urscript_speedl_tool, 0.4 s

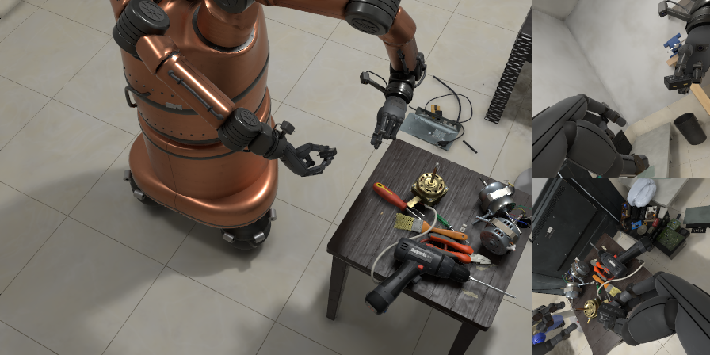R 107 1142 886, 84 21 50, 20 74 -64, 7, tips 12 30 104, 19 49 106, 5 50 105, -9 36 47. L 223 1163 932, -40 68 -62, 1 68 74, 29, tips 13 -11 104, 13 -68 105, 5 -37 63, -8 -34 56. Camera 1460, -2 81 58, 100 2 0

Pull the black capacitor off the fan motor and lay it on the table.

speedl(in_tool([0.000, 0.000, 0.000, 0.00, 0.00, 0.00]), a=5) # right
rq_move(255) # right
set_thumb([0.000, 0.000, 0.000]) # right
set_index([0.000, 0.000, 0.000]) # right
set_middle([0.000, 0.000, 0.000]) # right
set_ring([0.000, 0.000, 0.000]) # right
speedl(in_tool([0.164, -0.113, 0.021, -0.35, 0.09, 0.43]), a=5) # left
rq_move(164) # left
set_thumb([0.000, 0.000, 0.000]) # left
set_index([0.000, 0.000, 0.000]) # left
set_middle([0.000, 0.000, 0.000]) # left
set_ring([0.000, 0.000, 0.000]) # left
